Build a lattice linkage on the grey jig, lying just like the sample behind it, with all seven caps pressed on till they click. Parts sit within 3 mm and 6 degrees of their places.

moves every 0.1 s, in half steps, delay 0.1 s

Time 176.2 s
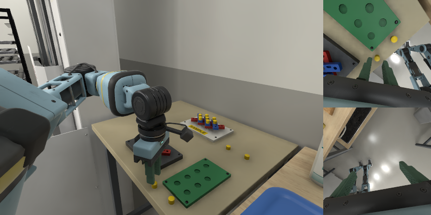C521 R524522159499600500500500400110e456483127 L493584351500600500460500408027e434526400

L503528500
L502530499
L500524500
L500512500
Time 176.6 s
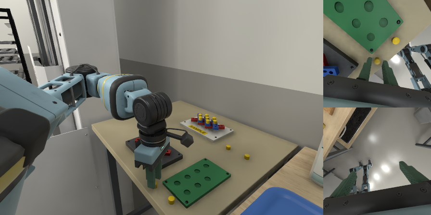C521 R524522159499600500500500400110e456483127 L493588351500600500460500408027e435527400

L500506500500500500473
hold
hold
hold
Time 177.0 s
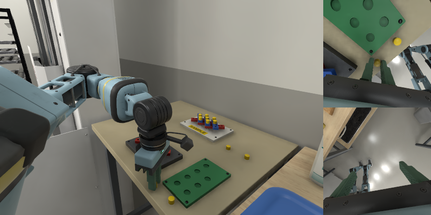C521 R524522159499600501500501400110e456483127 L493590351500600500460500408015e435527400

L500496500
L500478500
L500458503
L501436514500506500500
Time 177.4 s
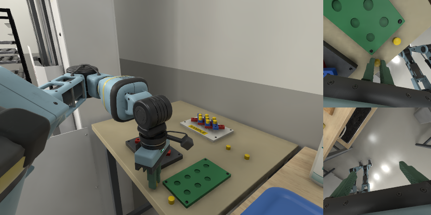C521 R524522159499600500500500400110e456483127 L493588351500600500460500408015e435527400

L504426530500512500500
L507446561500528500500e460484498
L508474591500542500500e449482494
L510492612500548500500
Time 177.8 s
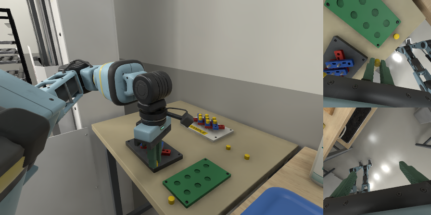C521 R524522159499600501500501400110e456483127 L494575358500600500450500413015e429524400

L511498617502548499500
L508500593502542499500
L504502563502532499500
L502502532502518499500
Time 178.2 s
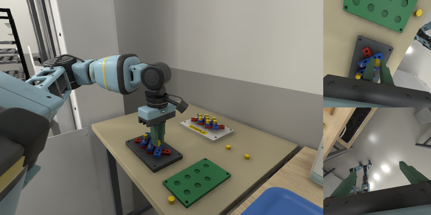C521 R524522159499600501500501400110e456483127 L495574380500600499424500435015e421520398

L500500510
hold
hold
L500510500
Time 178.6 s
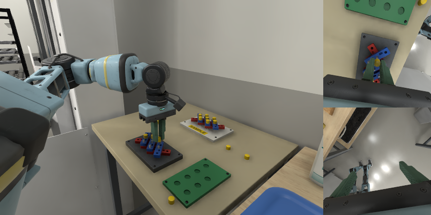C521 R524522159499600501500501400110e456483127 L496574384501600500419500441015e420519398

L500518500
L500520500
L500518500
L500516500
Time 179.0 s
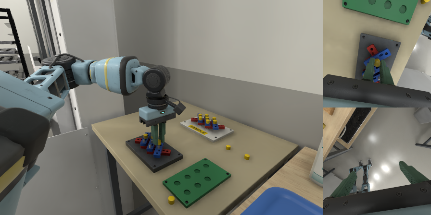C521 R524522159499600500500500400110e456483127 L496577384500600500419500441015e420519398

L500514500
L500516500
L500518500
L499516498
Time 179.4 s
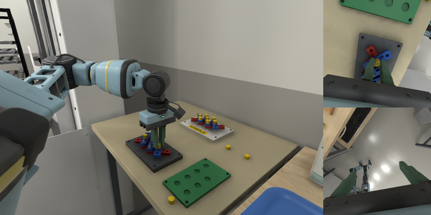C521 R524522159499600500500500400110e456483127 L496580384501600500419501441015e420519398

L499518498
hold
hold
hold
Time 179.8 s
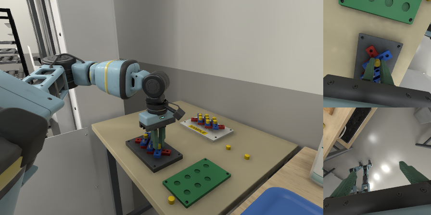C521 R524522159499600501500501400110e456483127 L496581384501600501419501441015e420519398

L500508500
L500502500498500501510
L500500500498500501509
hold
hold
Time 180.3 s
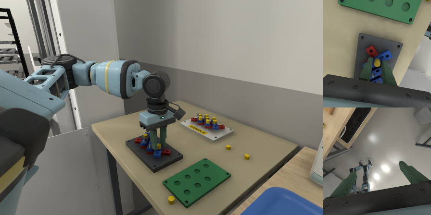C521 R524522159499600500500500400110e456483127 L496581384500600500419500441024e420519398

L500496500
L500486500500502500500
L500476497500506500500e498508501
L503474488500520500500
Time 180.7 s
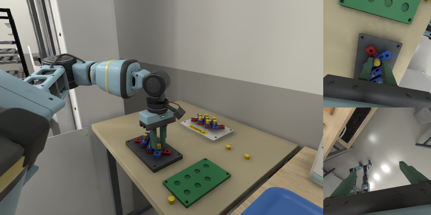C521 R524522159499600500500500400110e456483127 L496579384500600500419500441024e420519398

L506480472500540500503
L509490450500562500500
L513496429500580500500
L516498416500590500500
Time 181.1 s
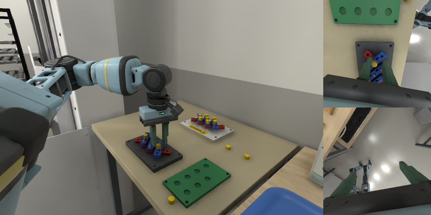C521 R524522159499600500500500400110e456483127 L497575378500600500406500466027e422521399

L516500411500592500500
L515500409500592500500
L515500409498592501500
L516502411498586501500
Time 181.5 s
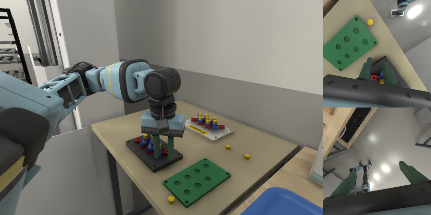C521 R524522159499600500500500400110e456483127 L500575360500600501405500532027e435527400

L516506416499576498500
L512516432499554498500
L508528448500530500500e550524489
L504538469498512501500
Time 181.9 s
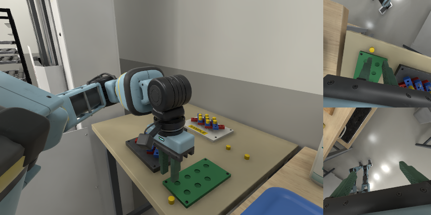C521 R524522159499600500500500400110e456483127 L503576342501600500436500577027e453536398

L503538488
L500526497500500500500
L500508500
hold
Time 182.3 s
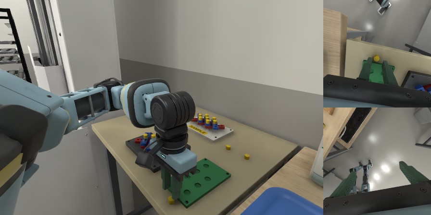C521 R524522159499600500500500400110e456482127 L504583338500600500441500581027e456539397

hold
L502514499
L502528499
L502530499
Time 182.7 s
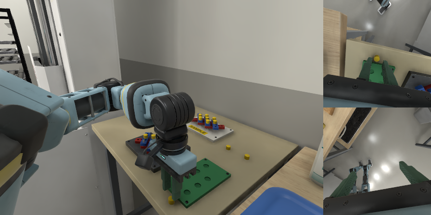C521 R524522159499600500500501400110e456482127 L504585338500600500441500581027e456539397

L500522500
L500512500
L500506500500500500473
hold
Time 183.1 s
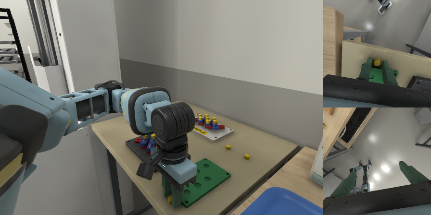C521 R524522159499600500500501400110e456482127 L504589338500600500441500581027e456540397

hold
hold
L500496500
L500478500
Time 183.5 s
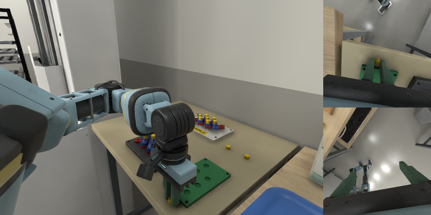C521 R524522159499600500500501400110e456482127 L504590338500600500441500581015e456541397

L498458501
L496438511500494500500
L491428525500482500500
L486444547500458500500
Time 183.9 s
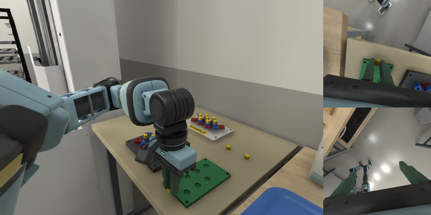C521 R524522159499600501500501400110e456482127 L504579340501600500438500579015e455538398

L479472567500432503500
L471490589500414503500
L467498600500404500500e381448505
L463500605502402499500e387450492
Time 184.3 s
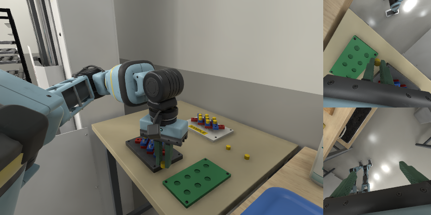C521 R524522159499600501500501400110e456482127 L499574355500600500407500537015e440529400

L465498607503402500500e400458487
L467498603501404502500e420462482
L471500592501412502500e438470483
L478502569501432502500e459478487
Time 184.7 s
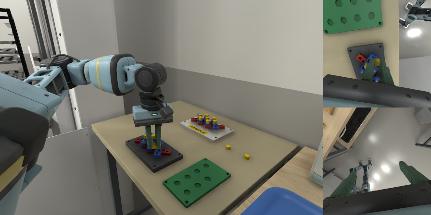C521 R524522159499600501500501400110e456483127 L491574377500600499406500466015e419520398

L486500544502456499500e477484490
L493500521502478499500e486494496
hold
hold
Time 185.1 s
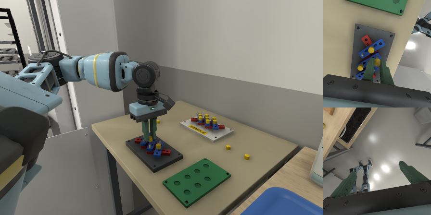C521 R524522159499600501500501400110e456483127 L488574385500600500420500441015e412516395

hold
hold
L500510500
L498520501
L498522501
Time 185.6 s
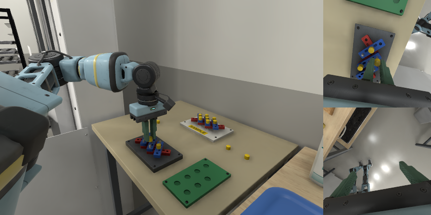C521 R524522159499600500500500400110e456483127 L488574385500600500419500441015e412516395

L498518501
L500516500
L500514500
L500516500
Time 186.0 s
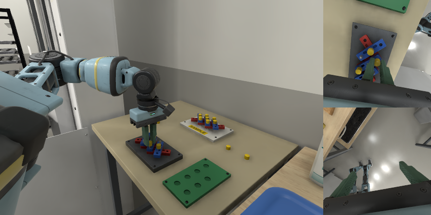C521 R524522159499600500500500400110e456483127 L488579386500600500419500441015e412516395

L500518500
L500516500
L500520500
hold
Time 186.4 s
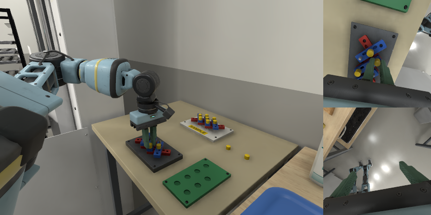C521 R524522159499600501500501400110e456483127 L488580386501600501419501441015e412516395

hold
L500508500
L500500500498500501510
L500500500498500501509
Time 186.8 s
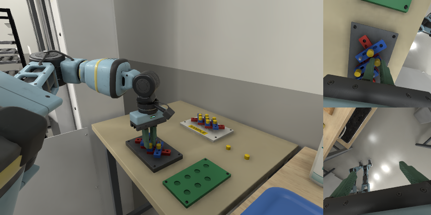C521 R524522159499600501500501400110e456483127 L488580386501600501419501441015e412516395

hold
hold
L500496500
L500486500
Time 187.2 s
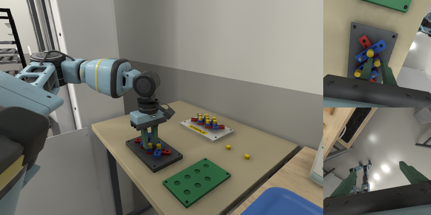C521 R524522159499600501500501400110e456483127 L488581385500600500419500441024e413516396

L501474504
L503474526
L504480553500500500503e497504500
L509490585e504506502
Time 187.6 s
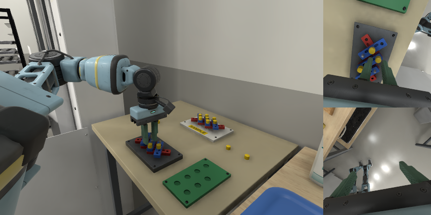C521 R524522159499600501500501400110e456483127 L488576388500600500419500441024e412516395

L510498609e515512506
L511502621
L513502623
L511502624
